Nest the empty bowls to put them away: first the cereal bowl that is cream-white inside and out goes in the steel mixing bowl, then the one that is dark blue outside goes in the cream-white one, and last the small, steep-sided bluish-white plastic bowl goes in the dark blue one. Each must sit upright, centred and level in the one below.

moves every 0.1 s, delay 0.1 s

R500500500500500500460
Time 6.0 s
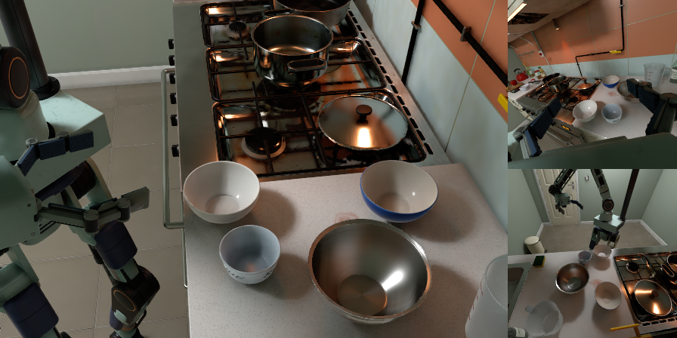C543 R455619375576519562564498423138e385550398

R501503504499499500460
R501508510497498501460
R503515519495497502460
R504522528492495503460
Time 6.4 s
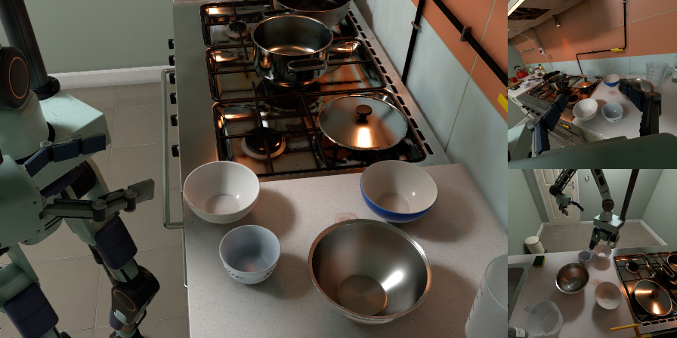C543 R456621378574521563565496424109e385549398

R505527535490493504460
R506530538489492505460
R506533541488492505460
R506533542488492505473
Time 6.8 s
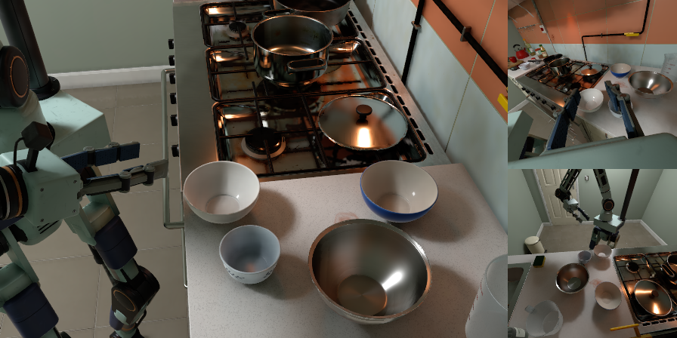C543 R458633394566535566573490433051e388547404

R506533542488491505500
R506533542488491505500
R506532542488492505500
R506532541488492504500
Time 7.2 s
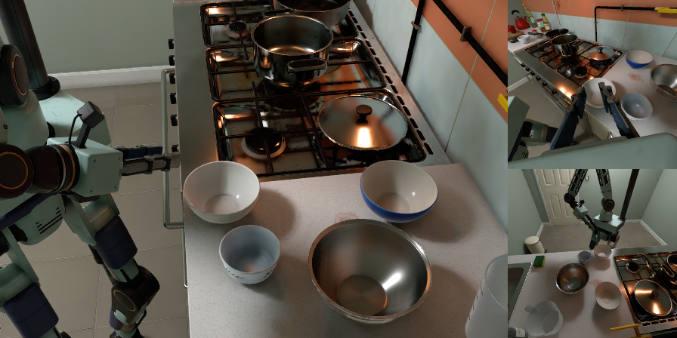C543 R461648413554551567582484445032e392544411

R506530539489492504500
R505528536490493504500
R504522529491495503500
R503515520494497502500
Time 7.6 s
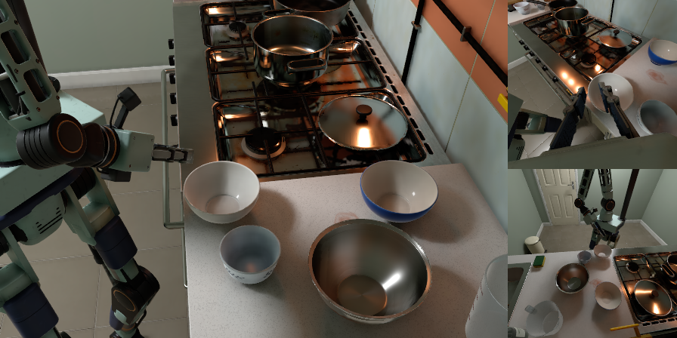C543 R463661430543564563589482458032e396542417

R501508511497498501500
hold
R500500500
hold
hold
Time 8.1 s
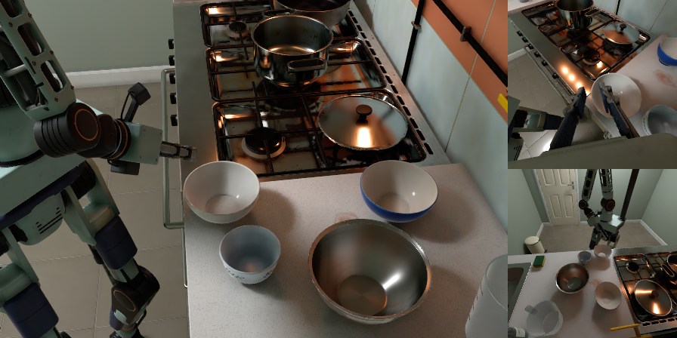C543 R463664434541568561590481461032e397542418

R501504501
R503510502
R505519504
R506528507
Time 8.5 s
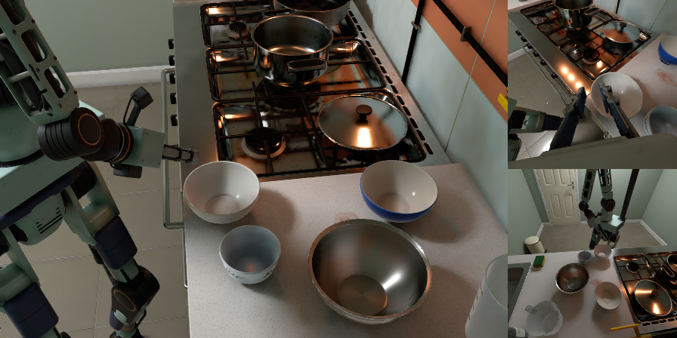C543 R464667434541567562590481461032e398543416

R505531507
R503528505e512516470
R501521503e508514476
R500515501499501500468e505509485
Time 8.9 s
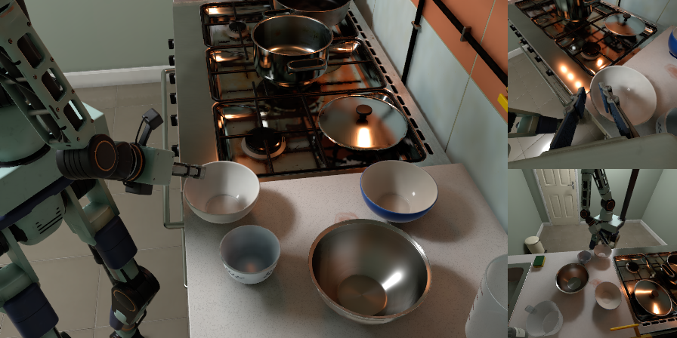C543 R466680437541567562590481461032e405550402

R500508500e503505493
R500503501e501502497
hold
hold
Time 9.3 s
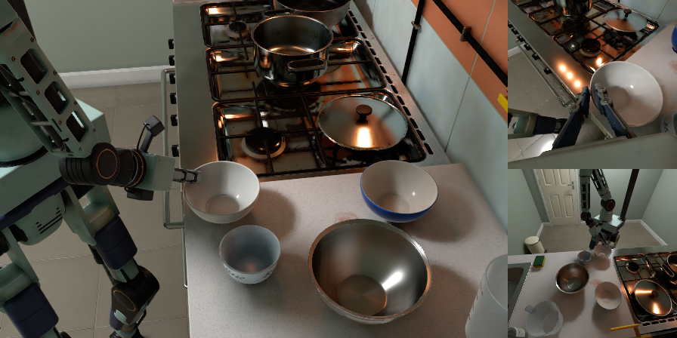C543 R466683438541568561590481461008e406553397

hold
hold
hold
hold
R500493501
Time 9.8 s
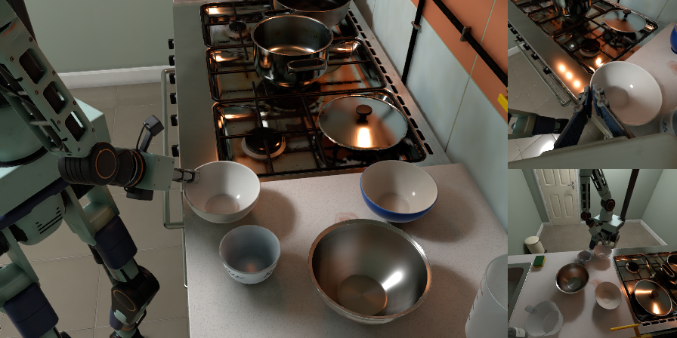C543 R466683437542568561590480461004e406553397

R500483501
R501471500
R503460499
R509453495500502499500
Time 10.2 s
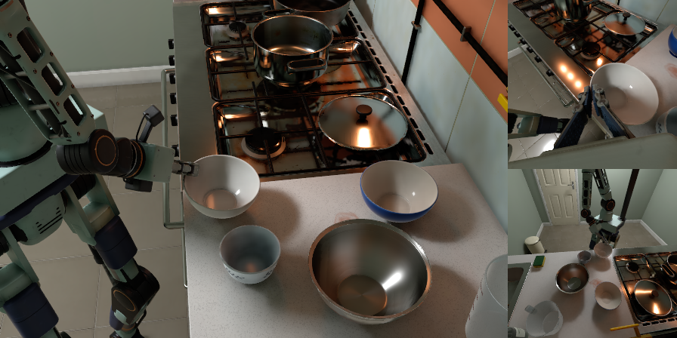C543 R466676437540568561590482461004e403548406

R517452490501504499500
R527460484501507499500
R536469478501510499500
R542481475501511499500
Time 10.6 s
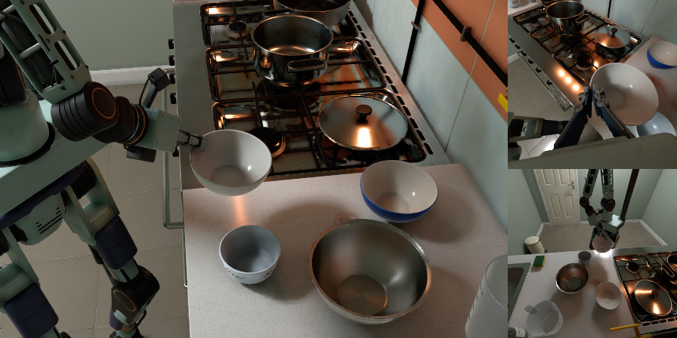C543 R474657433544569558588482455004e397541423

R545490473501512499500
R547495472500513498500
R546497472500513498500
R546498472500513499500
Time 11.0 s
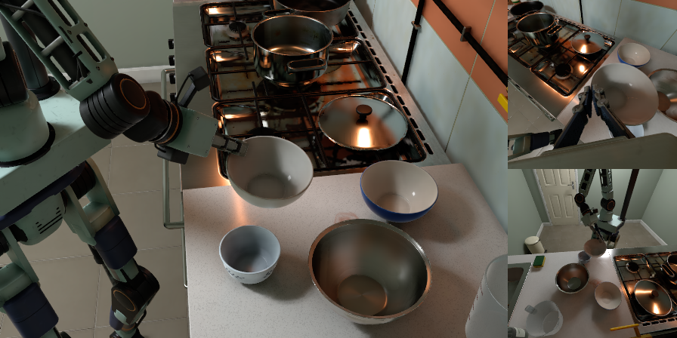C543 R493652421553568551579483440004e401543418

R546499471500513499500
R546499471499513499500
R546498471499513499500
R546498472500513499500
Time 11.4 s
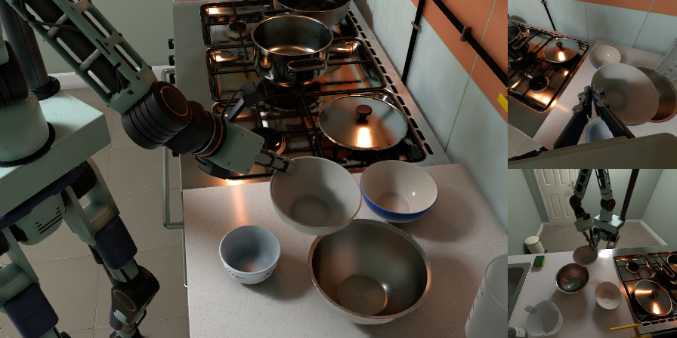C543 R513652409561568540566484427004e409548410

R545499472500513499500
R539504475499511499500
R530510481499509498500
R518514488499506498500
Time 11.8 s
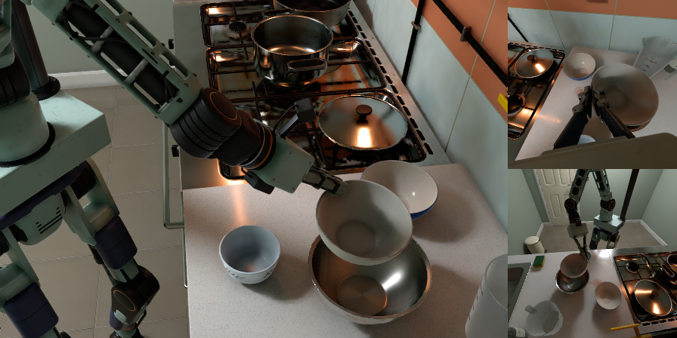C543 R532653397566569529552485416004e419554405

R508515494
R502510498
hold
hold
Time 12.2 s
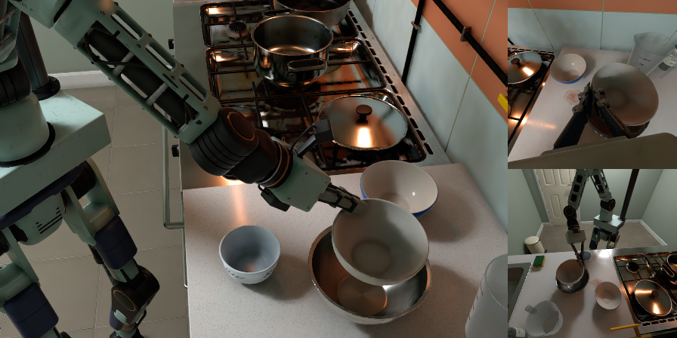C543 R538659394569568526548484414004e424558401

hold
R499505499
R500512499
R500521498e503511485
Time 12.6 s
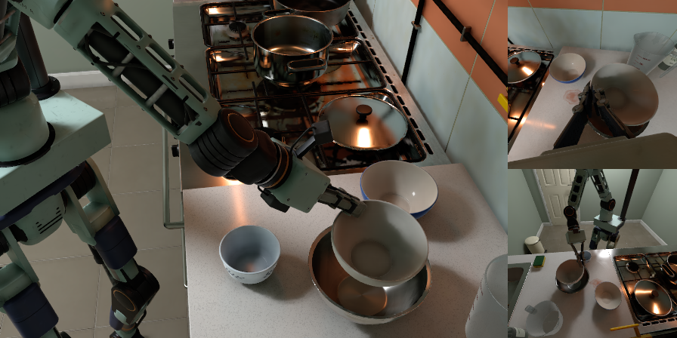C543 R537659394568568525548484414004e424558401

R500527497e504515481
R500530497e505518480
R500529498e505517482
R500523499499501500500e504514485
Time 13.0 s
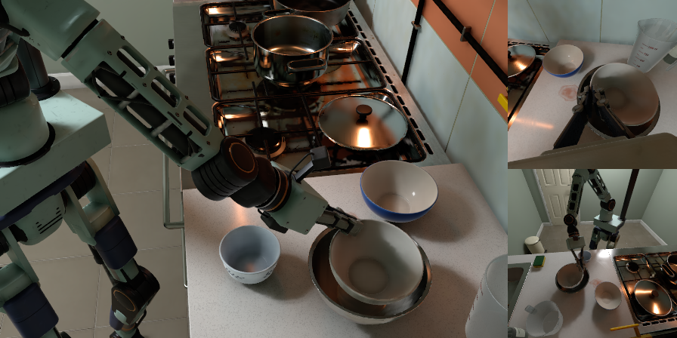C543 R538671393568568526548484414004e426565394

R499517500e502511488
R498512500e501509491
R498509501e500507493
R499504501e500504496
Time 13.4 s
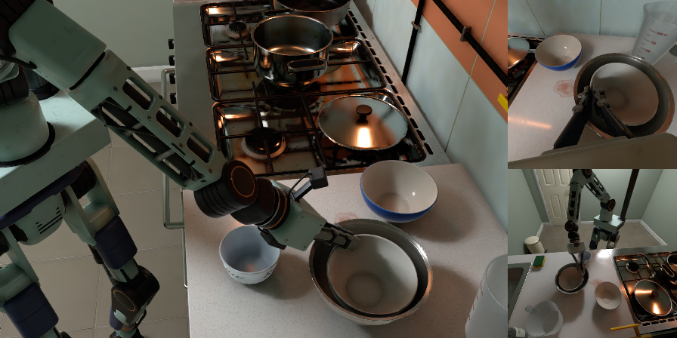C543 R537680393568568525548484414004e427570388

Re500501499
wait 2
R500500500500500500510
R500499500500500500505
R500493501
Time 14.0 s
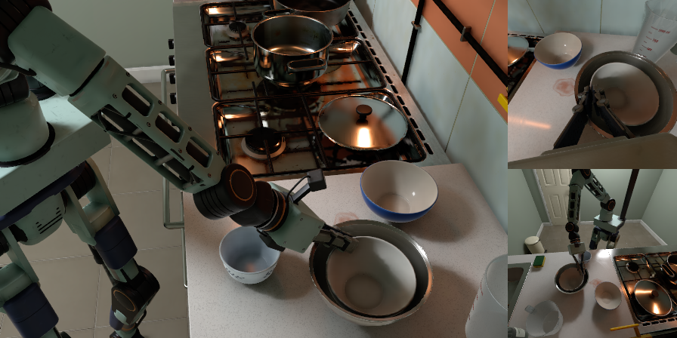C543 R537681394569568525548483414004e427571387

R499486502500500500526
R499476507500499500500
R499473513501497500500
R503478523501494498500
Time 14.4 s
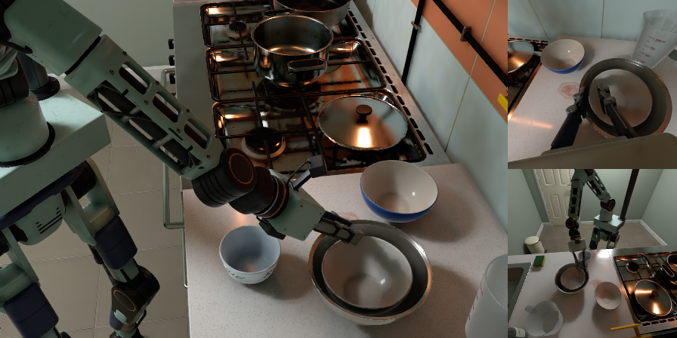C543 R537673395568568526548484414029e426566391

R508486534502491497500
R513493544503488496500
R516497551503485495500
R516499552503484494500
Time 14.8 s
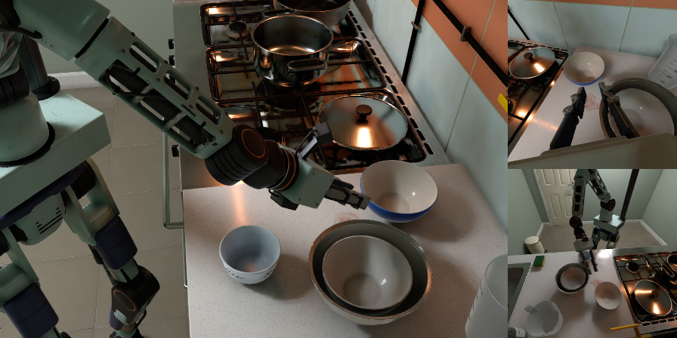C543 R541668412567564538560484422032e427565395

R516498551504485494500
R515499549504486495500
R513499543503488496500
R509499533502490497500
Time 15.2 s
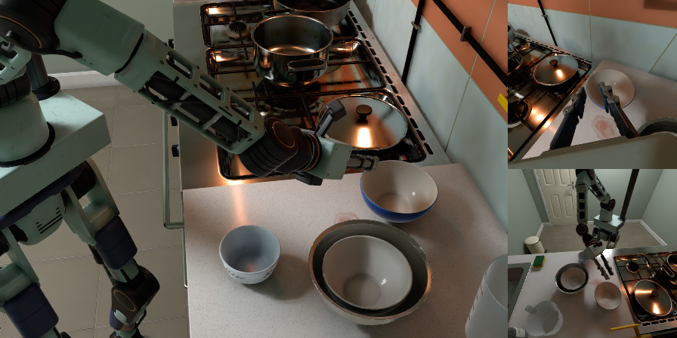C543 R548667434561556556575482436032e435571394

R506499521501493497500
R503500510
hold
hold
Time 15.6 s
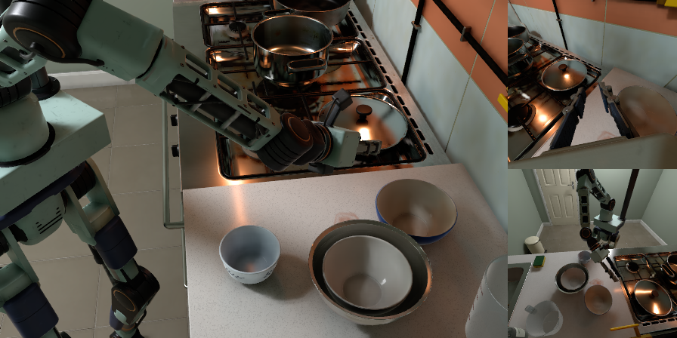C543 R550667442558554562579481442032e440575395

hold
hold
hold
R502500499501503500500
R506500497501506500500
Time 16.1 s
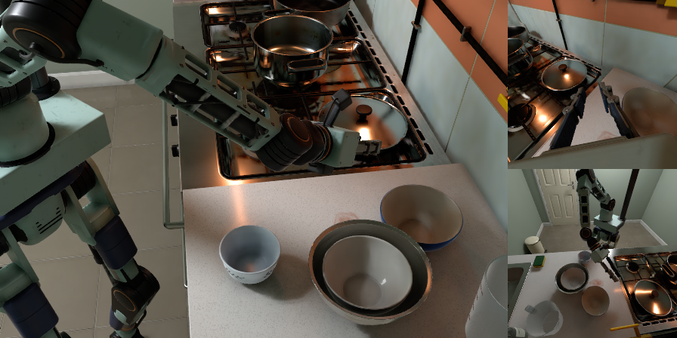C543 R550667442558554561579481442032e440575395

R510499495500510500500
R513499494500514500500
R515500492500516499500
R516502491500517500500e491527466
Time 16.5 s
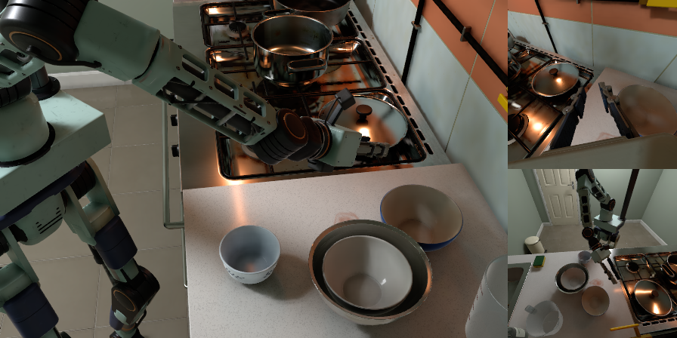C543 R554667440566553553570481431032e439575393

R512504492500515501500e487553446
R509500491500513500500e488566447
R507498491501511500500e492559463
R512497491501512499500e500545481
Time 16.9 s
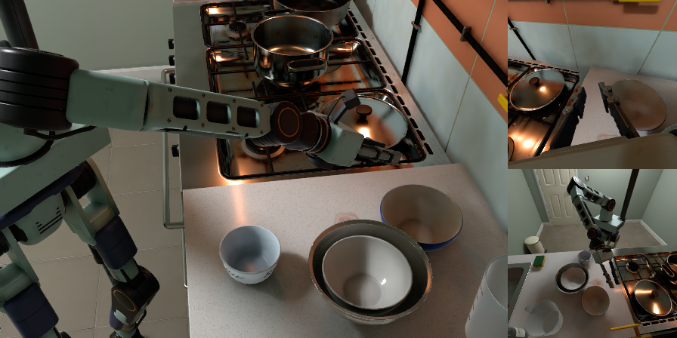C543 R559668438575554537554481418032e435594375

R513500494500513499500
R513503493500513499500
R512507494500510499500
R510515496500507499500
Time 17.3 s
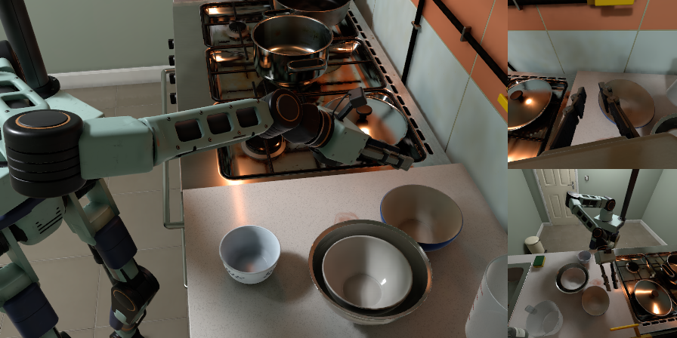C543 R565668434582553522537481409032e436610370

R509524497
R508528496
R506525497
R503520498
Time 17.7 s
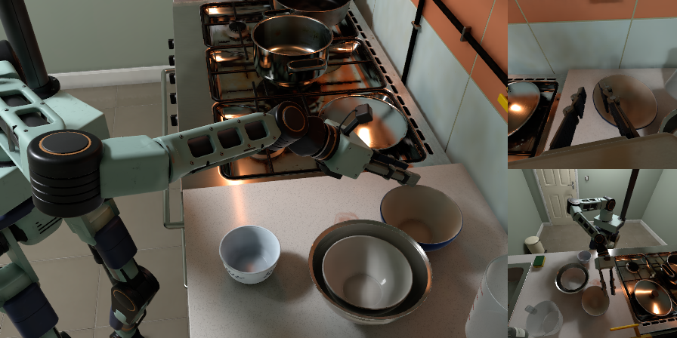C543 R569677432583553517531481407032e440619371

R500515498
R500509498500500500468
R501504499
hold
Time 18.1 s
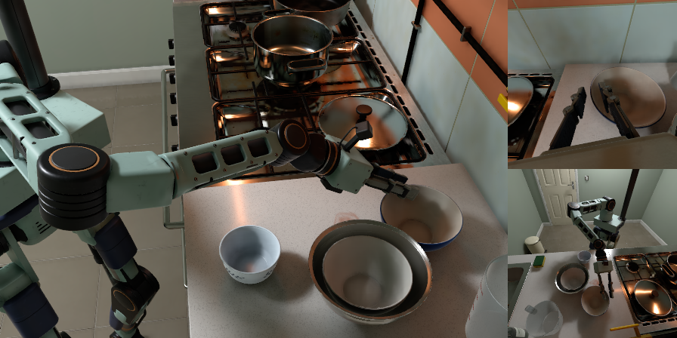C543 R570683432583553517531481407032e441625371

hold
hold
hold
hold
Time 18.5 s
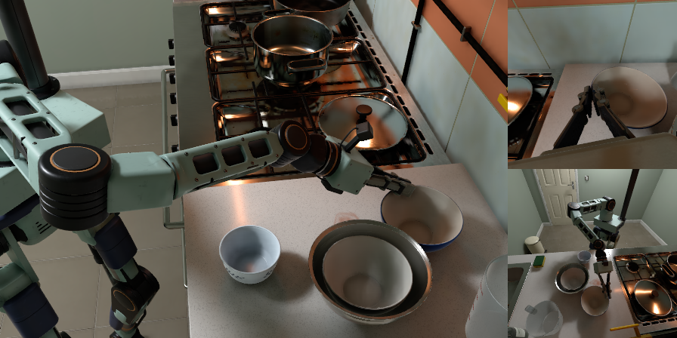C543 R570684432583553517532481407004e441625371

hold
hold
R500493500
R500483500e499488500
R500469501e498476501
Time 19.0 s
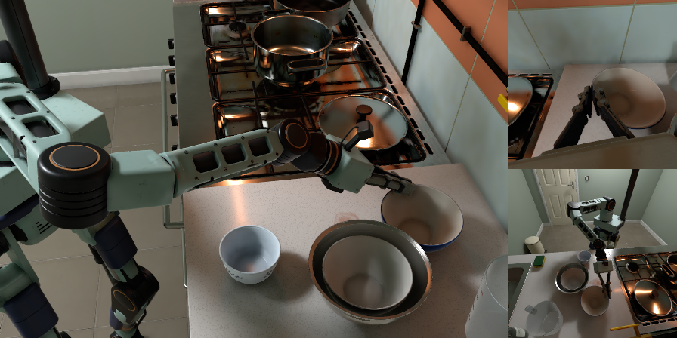C543 R570682431583553517531481407004e441624371

R500458500e496466502
R498451499e494461503
R496450496499501500500
R491459488498504499500
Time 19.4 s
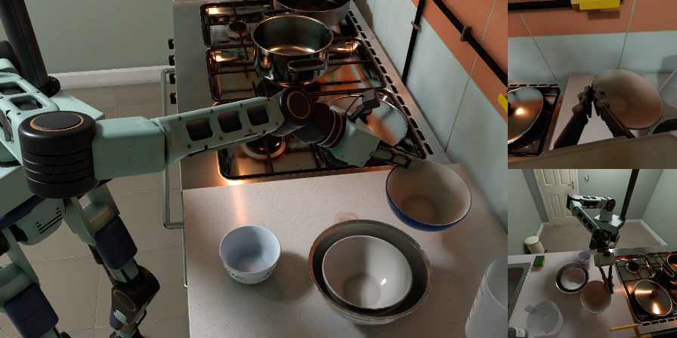C543 R570664431583553517531482407004e439611372

R484471479497508499500
R477485467497511499500
R472496460496514499500e475499484
R469502456496515499500
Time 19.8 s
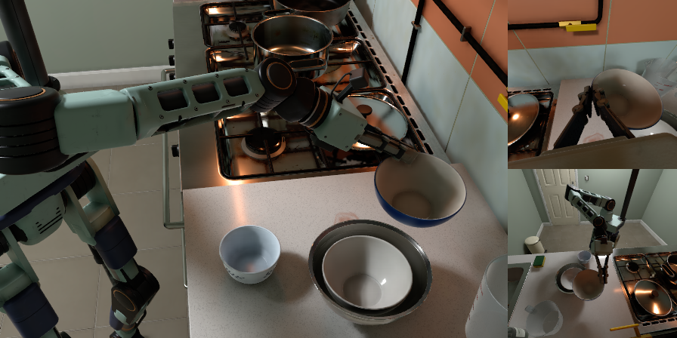C543 R562654420584553504518478404004e432600370

R470504457496515499500
R473509462496513499500
R479515470497511500500
R488517482498507500500
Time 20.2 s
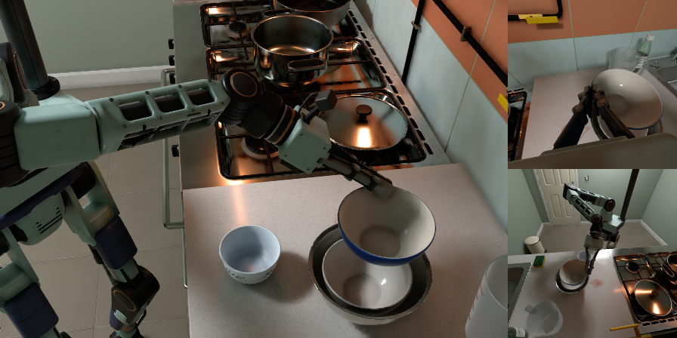C543 R549657403584552484498473404004e421600364

R495516491e499514495
R498510497e500510497
hold
hold
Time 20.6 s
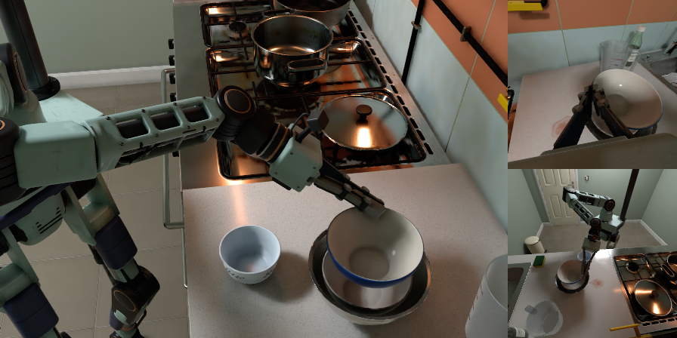C543 R547663399583552480494472404004e420605362

hold
R500504500498500500500
R500511501
R500518501498500500500
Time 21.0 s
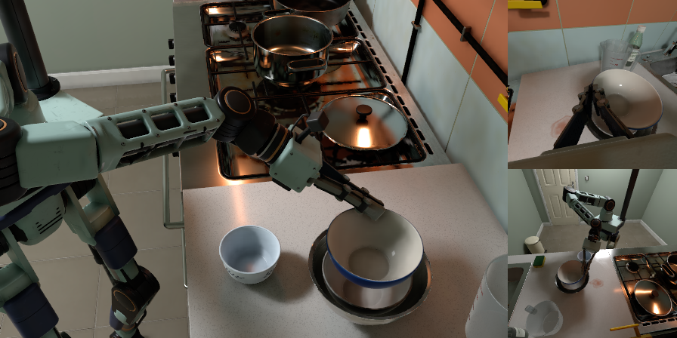C543 R547664399583552479494471404004e420605362

R499523500498500501500
R499522500498500501500
R500518500
R500513500
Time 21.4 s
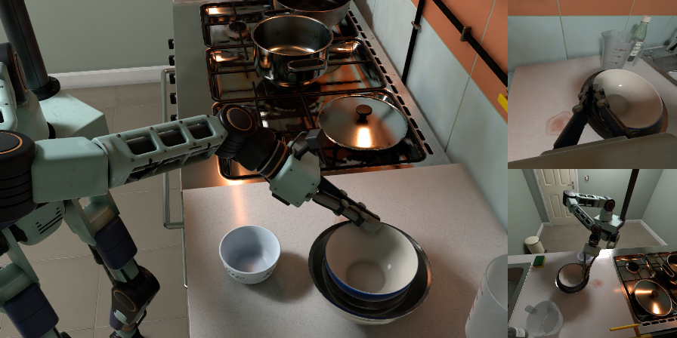C543 R547673399583552478494470405004e423611362

R499510500
R499505500
hold
hold
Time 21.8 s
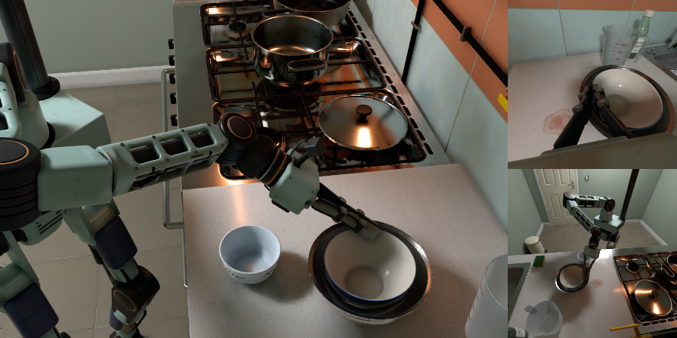C543 R547677399583552478494470405004e423614362

R500500500500500500510
R500499500500500500505
R500495501
R500489503499500500521
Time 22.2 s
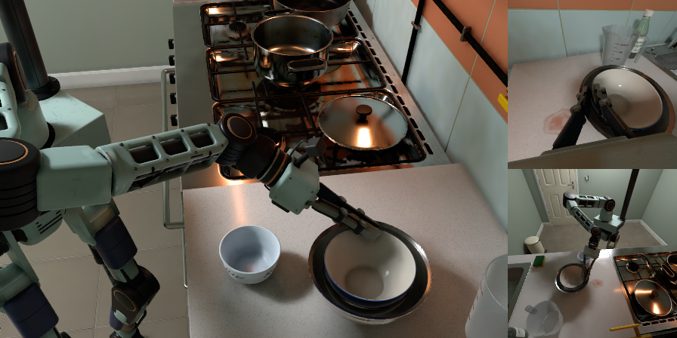C543 R547676399583552479494470405011e423614362

R499481504e499488502
R496475503501501500500e495485501
R488478499504501500500e486486497
R479484495506501500500e475489492
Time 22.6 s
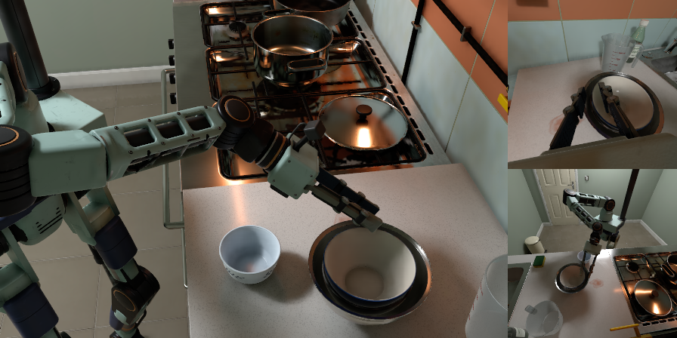C543 R546668401583552478493471405031e422609362

R468493489508502501500e465495488
R460501485510503501500
R456504483511503501500
R454505482512503501500
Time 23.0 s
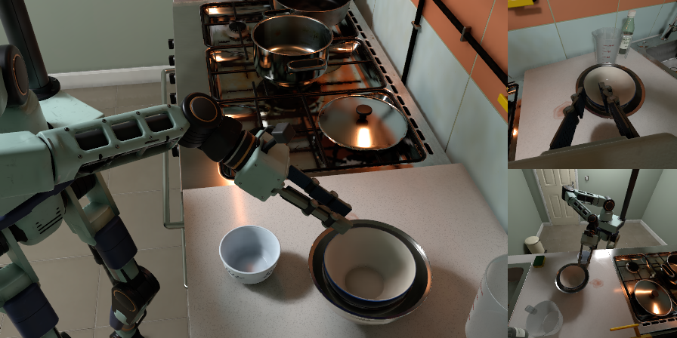C543 R531665396581556482490483402032e408606358

R454505483512503501500
R454506482512503501500
R454505482512502501500e438503501
R454505482512502501500e439501507
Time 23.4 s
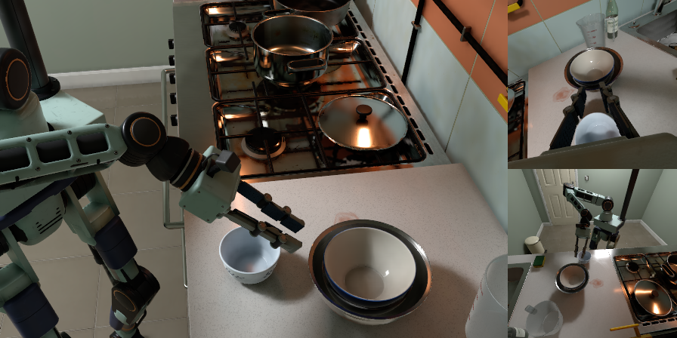C543 R511667388580559489486501401032e382607354

R458505484511503501500e445495511
R464504486509503501500
R473503490507502501500
R482502493505501501500
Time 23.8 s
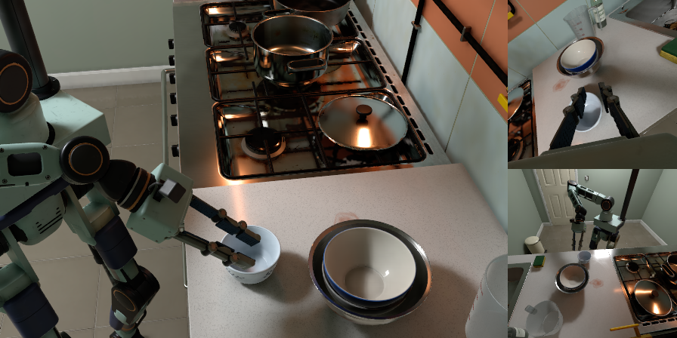C543 R493669382579561495482516403032e358606359

R492502497
R498501499
R500500500500500500500
hold
R501501500
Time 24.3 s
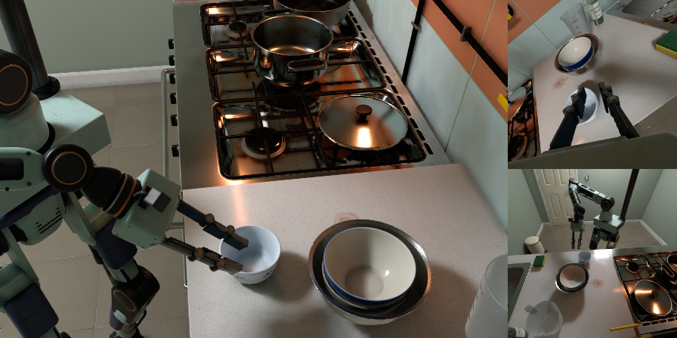C543 R490669380579561497481519404032e352603361

R502506500
R504511502
R506518503
R507525504
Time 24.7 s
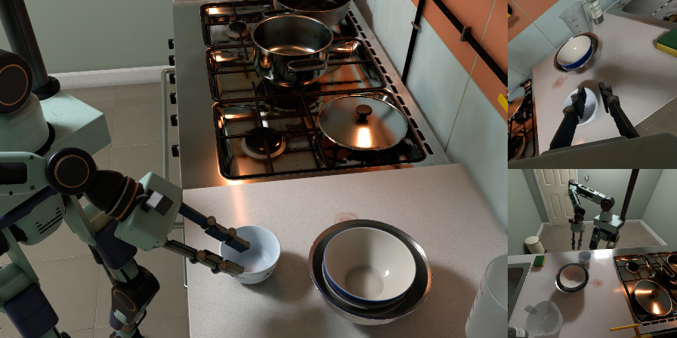C543 R491672381579561497481519404032e353606360

R506525504
R504521504
R501516503
R500510502500500500468
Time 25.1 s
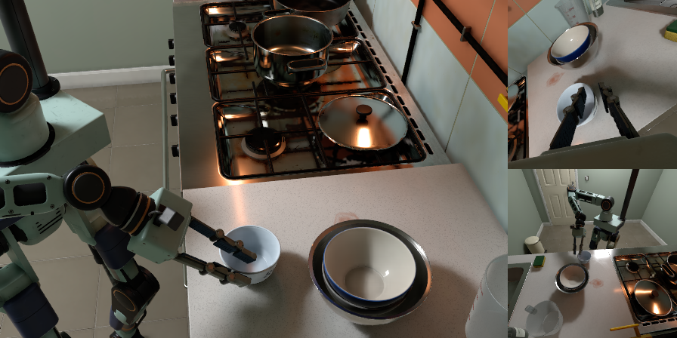C543 R493682383579561497481519404032e357618356

R500505501
R501502501
hold
hold
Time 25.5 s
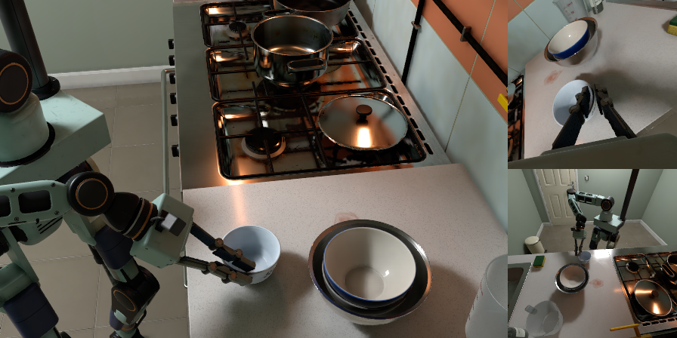C543 R494684383579561497481519404007e358622356

hold
R500492500
R500483500e499484502
R502471500e499475503
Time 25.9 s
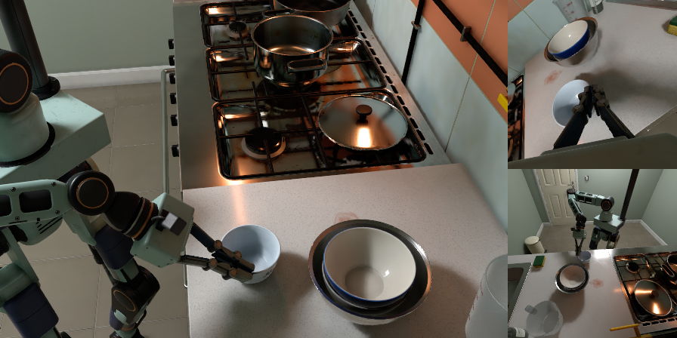C543 R494683383579561497481519404004e358620356

R505462499500501500500
R512456497500502500500
R521454495500504499500
R531461493500506499500
